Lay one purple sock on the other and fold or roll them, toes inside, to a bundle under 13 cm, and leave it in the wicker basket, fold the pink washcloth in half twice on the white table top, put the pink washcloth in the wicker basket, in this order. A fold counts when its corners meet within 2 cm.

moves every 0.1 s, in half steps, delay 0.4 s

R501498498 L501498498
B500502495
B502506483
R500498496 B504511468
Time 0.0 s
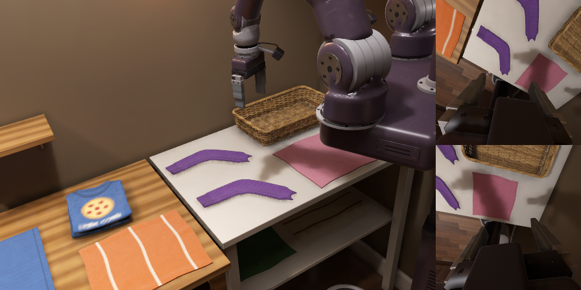C531 R587623562501600499560500580094e600502535 L511628517500600499561501579094e532516478

B505516453
B506520442
B507522435
B508522433
B507522435
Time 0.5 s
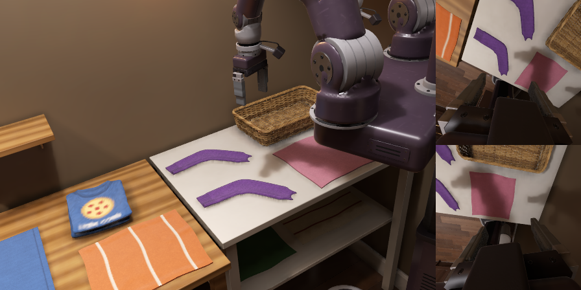C531 R592623560500600499566501575094e601502533 L513628521500600499566501575094e530516480

B506520441
B505516452
L500498496 B504511466
B502506482
hold
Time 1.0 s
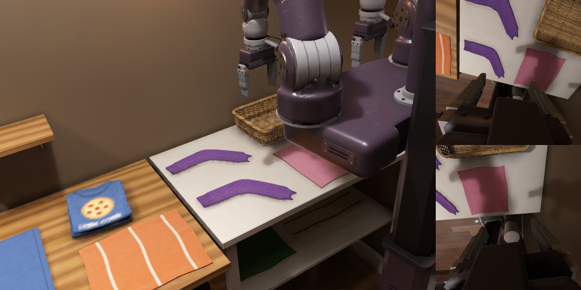C531 R605623552500600499582501557094e608502523 L519628533500600499582501557094e527516489

hold
hold
hold
hold
R498500498 L498500498
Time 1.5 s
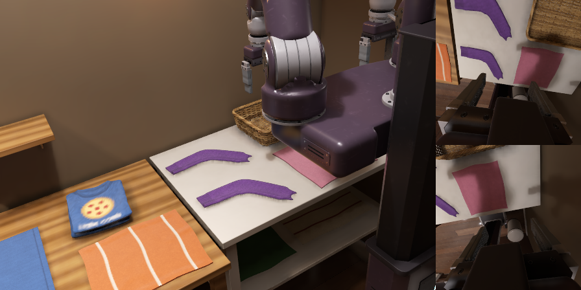C531 R610623548500600499587500550094e611502519 L522628537500600499587501549094e526516493

R500510496e500512500 L500510496e500512500
R500526496e500528498 L500526496e500528500
R500538498e500540500 L500538496e500540500
R500544498e500544504 L500544498e500544502
R500540498e500542502 L500540498e500542500
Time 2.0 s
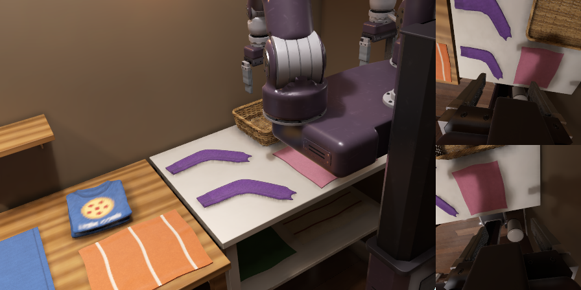C531 R610624548500600499587501550094e611503519 L522628537500600500587501549094e526516493

R500530498e500534492 L500530498e500534496
L500514496
R498500496
hold
L498500498
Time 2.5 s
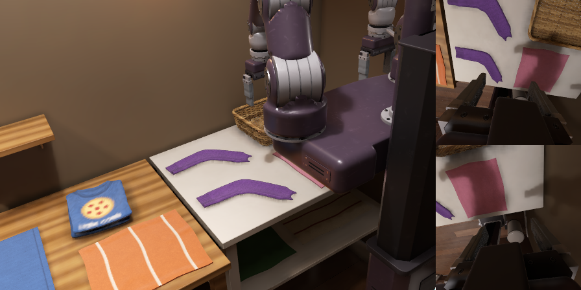C531 R610635549500600499587501550094e611513520 L522640537500600499587501549094e526526493

hold
R498500498
R486504497500504500500 L488504497
R466512496500508500491 L472510499502500500491
R436524499500516500500 L448522502502498500500
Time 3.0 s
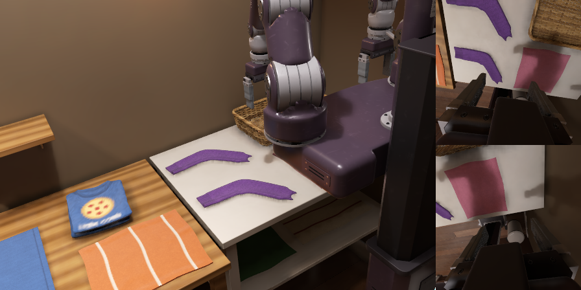C531 R610636548500600499587501550094e611515519 L522641537500600499587501549094e526529493

R408534502502522500493 L426532503502496500493
R392542503502526502500 L414536504
R384544501500528502493 L408538504504496502493
R382546501500528502500 L406540504
R382546499502528504492 L408540502504498502492
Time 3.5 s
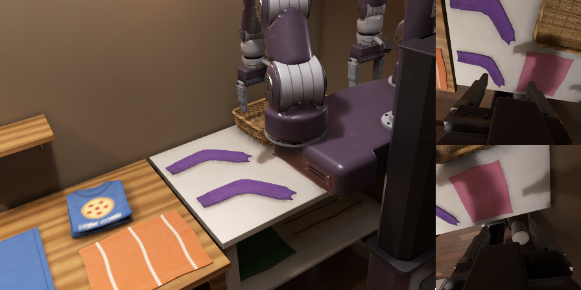C531 R600640549501600499591500542078e606517522 L514644537500600500587500550078e522531494

R384544499502528504500 L408540502504496504500
R384544501500530504493 L408540504504496504493
R384546503500530504500 L408538504
R384546501500528504493 L408538504502496504493
R384544501502528504500 L408538506504496506500
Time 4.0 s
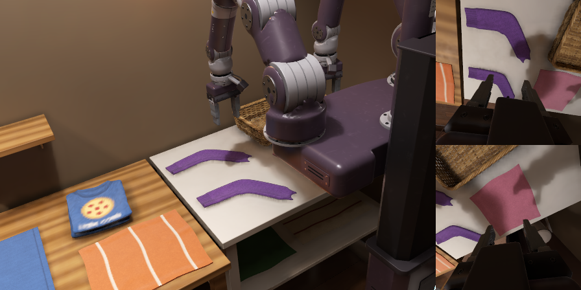C531 R569653550502600500599498517063e584528529 L489655539500600503585499553063e507540498

R384544503502528504493 L408540506504496504493
R386546503500528504500 L408540504504496504500
R390548501500528504496 L412542504502498504496
R404554502500522504500 L422548506502498504500
R420564502500516504500 L432560505502498504500
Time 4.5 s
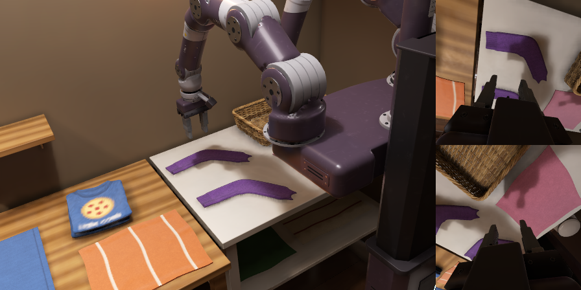C531 R537666551502600500599498489042e563544530 L464667541497600505583500555042e492554500

R440570503 L448568504
R458572502 L462572502
R474558501502502502500 L476558503
R484538499 L486538501
R494518500 L494516500
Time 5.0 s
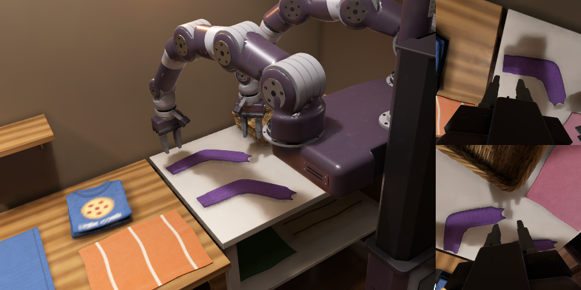C531 R511682552501600499595499469038e548567528 L442682542496600505582500557038e479575499

hold
hold
L504498500500500502500
hold
hold
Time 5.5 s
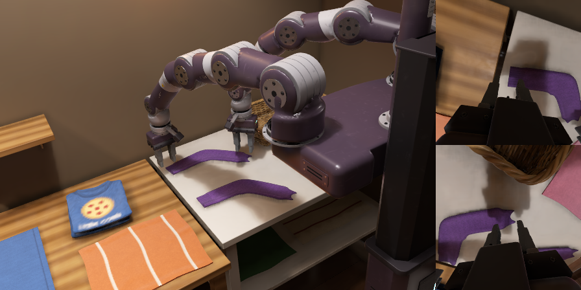C531 R505693552501600500595499468038e545584528 L436693543495600506582500557038e477593498

hold
hold
R504498498 L504496498
R506496498 L504494498
L504494498
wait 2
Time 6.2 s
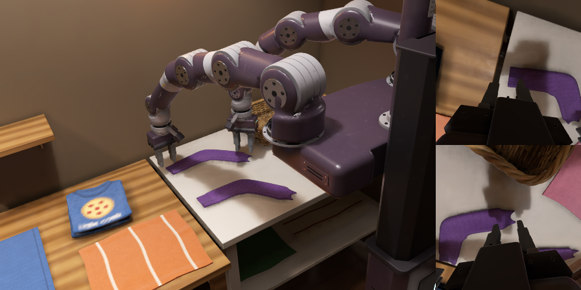C531 R505693552500600500595500468038e545584528 L436693543495600506582501557038e477593498

R502508500 L504508500
R504520500 L504520498
R504532500 L506532498500500498500
R504538500 L506540500498500498500
R506536498 L506536500
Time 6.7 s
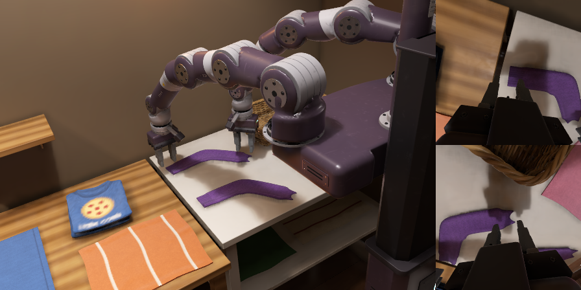C531 R505693552500600500595500468038e545583528 L437693543495600506582501557038e477592498

R504526498 L504524498
R504512498 L504512498
hold
hold
hold
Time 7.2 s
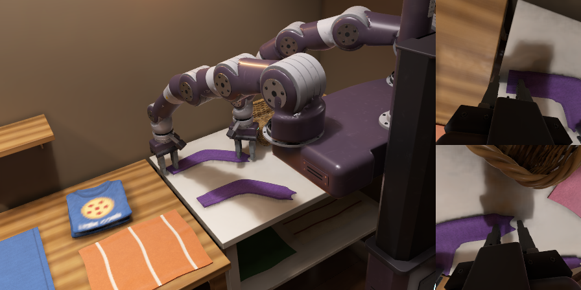C531 R506702553501600500595499468038e545592528 L437702543496600504582501557038e479606497

hold
R500502502 L508502498
R496504502500500500490 L510502502500500500488
R492504502500500500490 L512502505
R492504502498500500490 L514502505500500500477
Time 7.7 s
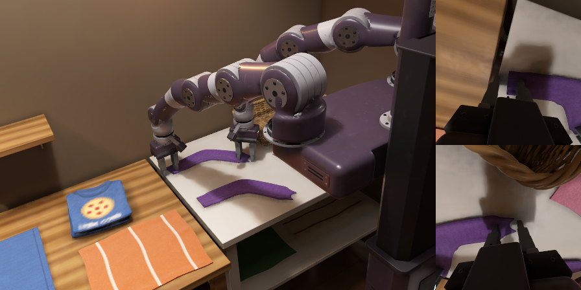C531 R506703552500600500595500468038e545593528 L437703543496600505582500557038e479609496

R492504504500500500490 L514502505
R494504502500500500491 L514502503498500500494
R494504502500500500491 L512502503498500500494
R498502500500500500495 L510500500500500500495
R500494498 L508492498
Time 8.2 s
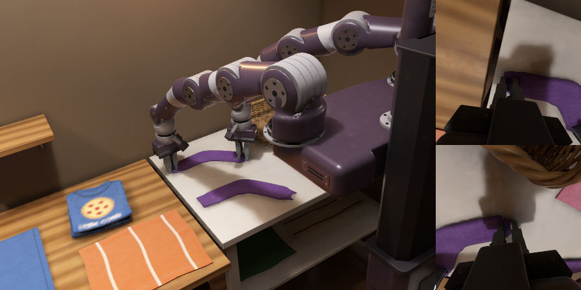C531 R504703553500600500595500468017e545596528 L439703544496600505582500557013e480608497

R502482494 L508480496
R507460486 L512460491
R515442477 L519442479500502500500
R526434459500502500500 L528432463498504500500
R535436444498504498500 L534434452
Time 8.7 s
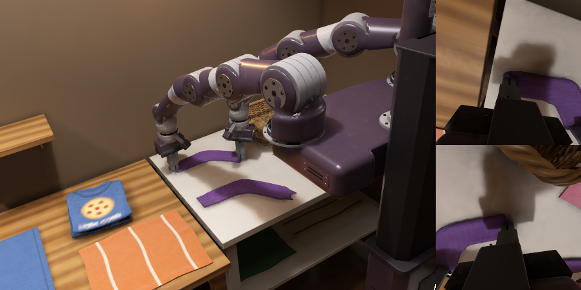C531 R502702554500600500595500468003e545597527 L441702545497600505582500557003e480606498

R541450426498506498500 L543448440496504498500
R550468414498506498500 L549466428496506498500
R557484403498506498500 L556484418494508498500
R559496397498508498500 L560496415494508498500
R561506397498508500500 L560506415496508496500
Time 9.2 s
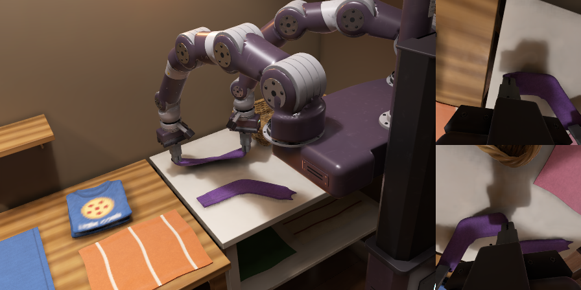C531 R507688544499600501594501466003e544576524 L447687537496600505583501556003e480580499

R559514401498506500500 L556514418496506496500
R550524412498506500500 L549524428496506498500
R543530426498506500500 L543530440
R533526445 L530526457498504500500
R522518465500502500500 L519516473
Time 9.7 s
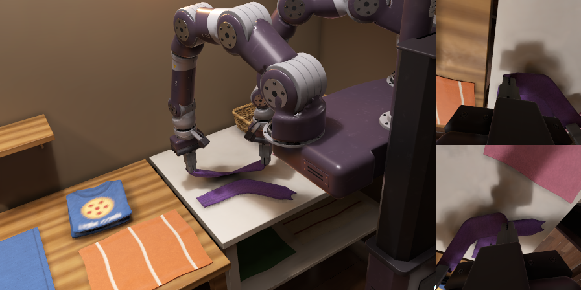C531 R521685520500600500592501461003e544562511 L461685517498600502587500550003e482564493

R511508482 L513506485
L506500494
hold
hold
hold
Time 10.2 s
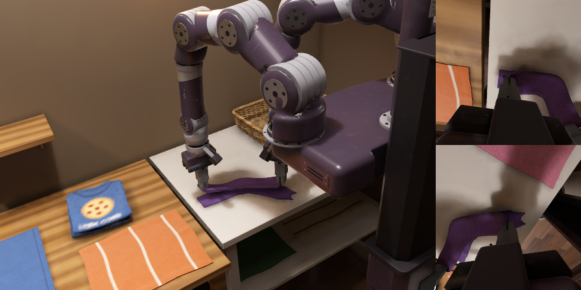C531 R531692502500600500590500457003e542565500 L470692503500600501588500547003e481566491

hold
L502498500
R500500498 L500500500
hold
L502498500
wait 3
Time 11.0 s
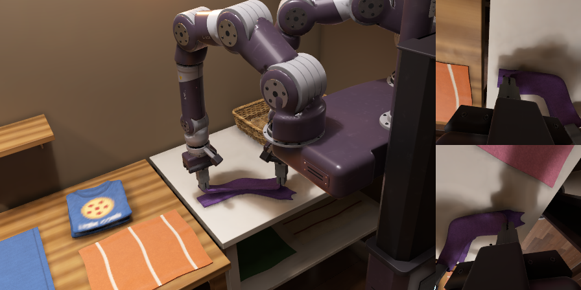C531 R531692502500600500590500457003e542565499 L470692502499600501588500547003e481566491

R506508494500502500500 L504508494500502500500
R510518490 L508518490
R511530484 L511528486500502500500
R511536482500502500500e488536489 L513534487
R511530486e486530493 L511530488
R504518494500500502511 L506518494500500500511
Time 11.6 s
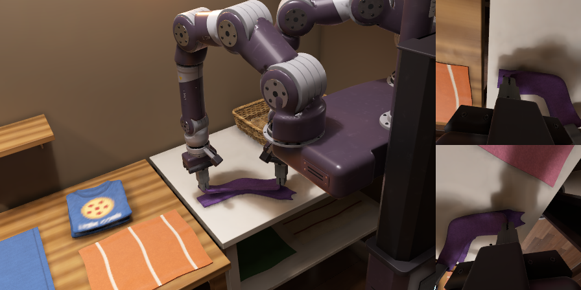C531 R531693501500600500590500456003e541566499 L470693502500600500589500546003e481567491

R504508498 L504508496
hold
hold
R504498498500500500516 L500496500500500500516
R512496495 L492494496
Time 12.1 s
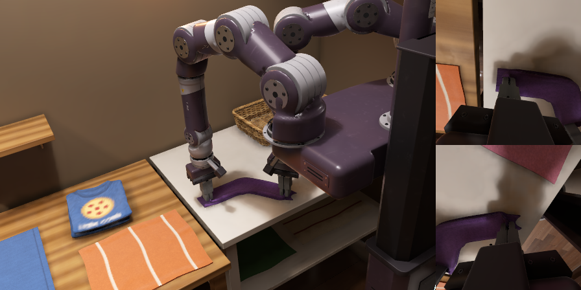C531 R533701498500600500590500456014e539573497 L472701499500600500589500546005e480574491

R518490491500500500515 L484490491500500500515
R520480491 L484480489
R514468493500500500513 L484466489500500500505
R504462496500500504500 L465454478500500498500
R496464502502500508500 L443450467502500494500
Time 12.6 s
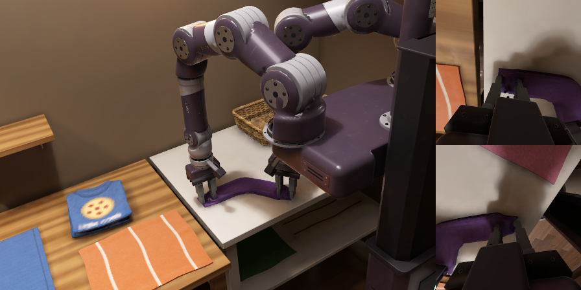C531 R534701497500600500590500456030e539574496 L472701499500600500589500546029e479574491

R494476504502500508500 L441462467504500490500
R494488504502500508500 L451478472506500490500
R498496502 L473490485
L492494496
hold
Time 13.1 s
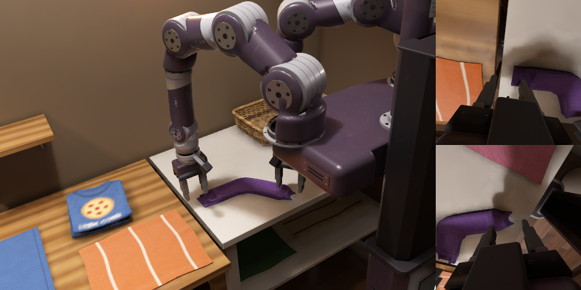C531 R536694496498600500590502456058e541566495 L464693495501600500589499546049e474566483

hold
hold
hold
R502506500
R504514500
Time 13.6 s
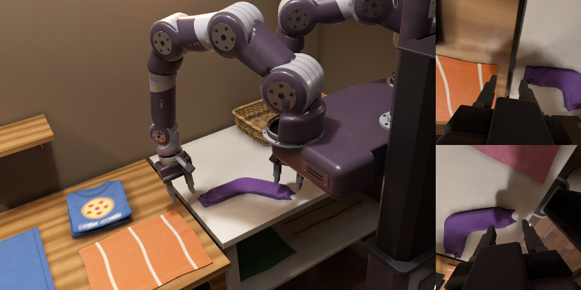C531 R535692497493600501589507456058e542564496 L455689490507600504589492545049e470565476

R504524502500498500500
R504530502
R504534502
R504532502
R504526500500498502500
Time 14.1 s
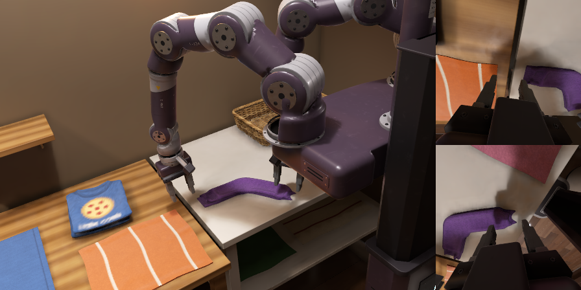C531 R535693497493600501589507456058e541566496 L455689490507600504589492545049e470565476

R502516500
R498506504
R492506506502500504481
R484506509504500508500
R477506513507500512476
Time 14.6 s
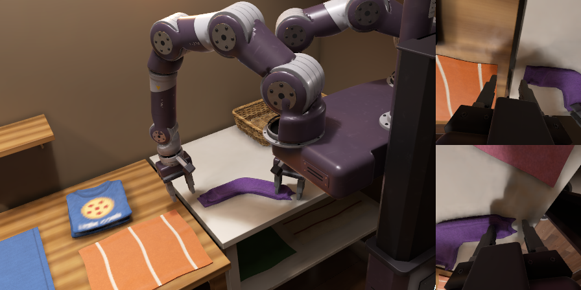C531 R535702497493600501590507457058e540575497 L455689490507600504589492545049e470565476

R477506513511500517500
R485506511509500514500
R486508509506498510500
R486508509504498508500e508512498 Le498500500
R486508509504500506490e514510497 Le496500500
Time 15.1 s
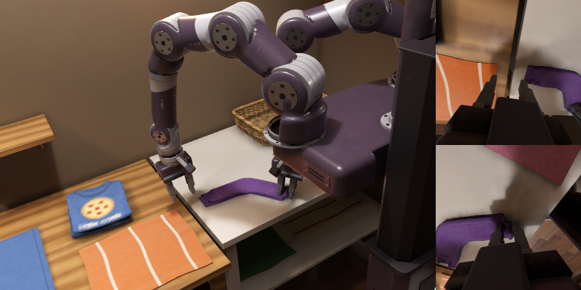C531 R533702499490599503590511457020e540575497 L455689490507600504589492545049e470565476

R483508511504500506490
R494506508502498504494
R490498510502498506494
R490486510502496504500
R484464509500490502500
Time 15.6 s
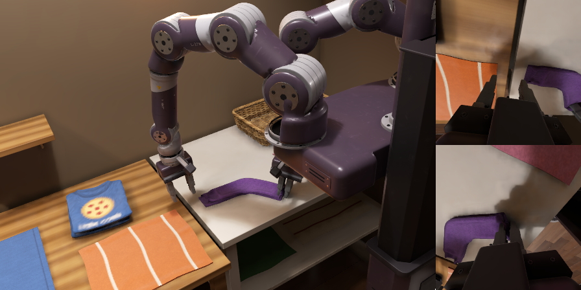C531 R531702499484598508589518457012e541576495 L456689490507600504589492545049e470565477

R471448511500486500500
R455444516500478500500
R443448521500470500500
R435464521502466500500
R433484517506466498500
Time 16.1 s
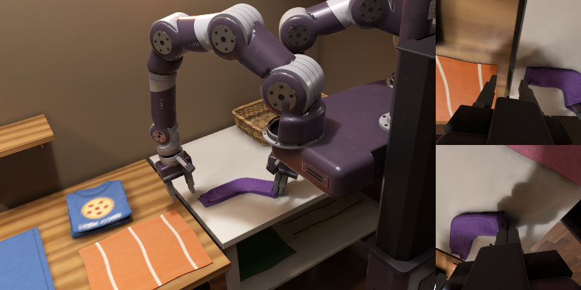C531 R527699502482598507590520461006e542572497 L455689491507600503589492545049e470565477

R437502511504468498500
R440512503500468500490
R440524499496470502500
R444532495496476504500
R458530496498482504500
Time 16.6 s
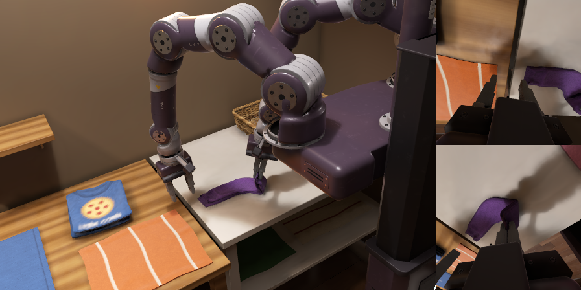C531 R511688507481598503597519487006e543565500 L455689490507600504589492545049e470565477

R472522497500488502511
R486510497500494502500
R496502498500498502512
R488496497
R474492495500500500508
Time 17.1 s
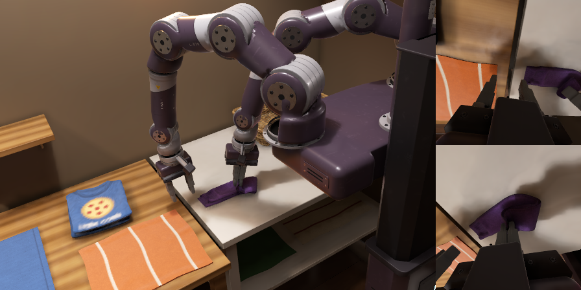C531 R497695507481598498598519509005e540577502 L455689490507600504589492545049e470564477

R468482495
R472470497500500502504
R494450498
R522434503500500500504
R559444519502494496500
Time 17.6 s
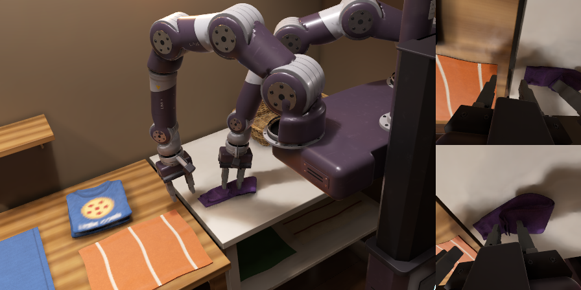C531 R491696506481598497597519514036e538581501 L455689490507600504589492545049e470564477

R594466538502486492504
R620476552502480490500
R632480556505478488504
R637486558507478486500
R641490559507478484505 L506498500
